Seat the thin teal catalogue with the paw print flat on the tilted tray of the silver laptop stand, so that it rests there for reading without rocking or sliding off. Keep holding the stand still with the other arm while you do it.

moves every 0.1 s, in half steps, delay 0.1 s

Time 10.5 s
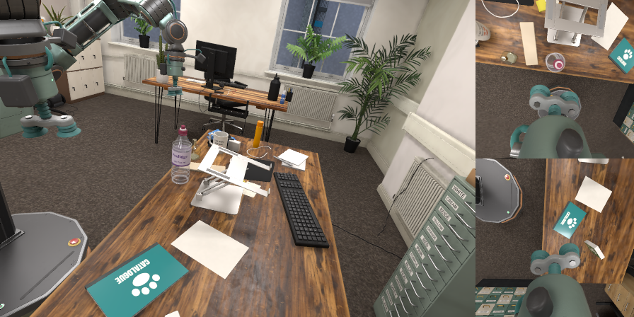C527 R433548341508599512598490514040e351484334 L453558464507599487472490405040e391493513

hold
R505514502498502501500
R515534506496504502500
R529560511493506504500
R540584514491510505500
R545598516489512504500
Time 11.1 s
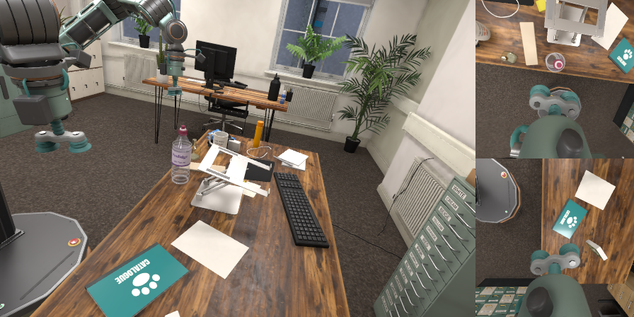C527 R437556342506599508599493511040e356487336 L453558464507599487472490405040e391493513

R546602518489512504500
R546602518489510504500
R546602518488512502500
R548602517488512502500
R548602517488512502500
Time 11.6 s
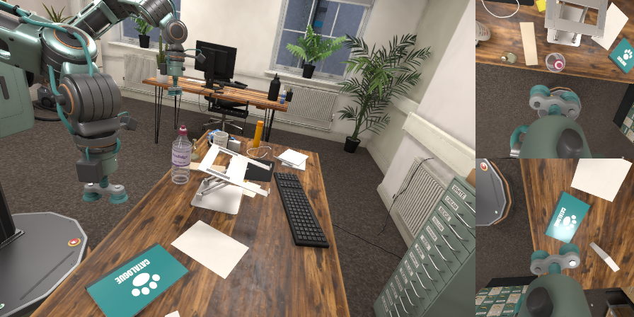C527 R449583347503600497600497501040e373502343 L453558464507599487472490405040e391493513

R545602516488512502500
R544602517488512502500
R541604512488512502500
R534606504488512502500
R521596497488510500500
